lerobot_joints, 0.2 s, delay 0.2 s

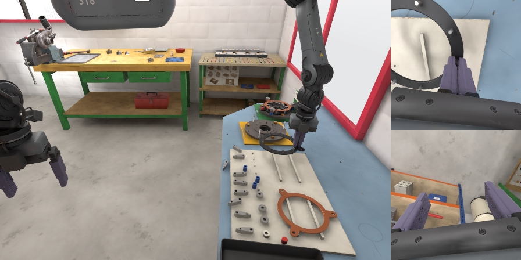R joints 65 56 -95 126 -76 -26 157, 307 -243 259, 0 0 -100, 0 100 0, 94. L joints 20 85 -84 85 -25 -1 55, 186 612 106, 0 1 -100, 56 83 1, 6. Torso joints 618. Base. Camera 753 -5 613, -82 25 -52, 30 95 -1
{"right_j1.pos": 64.6, "right_j2.pos": 56.1, "right_j3.pos": -94.8, "right_j4.pos": 125.5, "right_j5.pos": -76.4, "right_j6.pos": -26.3, "right_j7.pos": 156.9, "right_grip.pos": 100, "left_j1.pos": 19.6, "left_j2.pos": 84.8, "left_j3.pos": -84.1, "left_j4.pos": 84.9, "left_j5.pos": -25.3, "left_j6.pos": -0.8, "left_j7.pos": 55.3, "left_grip.pos": 6, "t1.pos": 618.0, "forward.pos": 0.0, "left.pos": 0.0, "turn_left.pos": 0.0}

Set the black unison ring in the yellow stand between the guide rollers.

{"right_j1.pos": 64.6, "right_j2.pos": 56.1, "right_j3.pos": -94.8, "right_j4.pos": 125.5, "right_j5.pos": -76.4, "right_j6.pos": -26.4, "right_j7.pos": 156.9, "right_grip.pos": 100, "left_j1.pos": 14.9, "left_j2.pos": 88.1, "left_j3.pos": -88.0, "left_j4.pos": 89.9, "left_j5.pos": -17.2, "left_j6.pos": -1.5, "left_j7.pos": 27.0, "left_grip.pos": 0, "t1.pos": 618.2, "forward.pos": -0.1, "left.pos": 0.1, "turn_left.pos": 0.0}
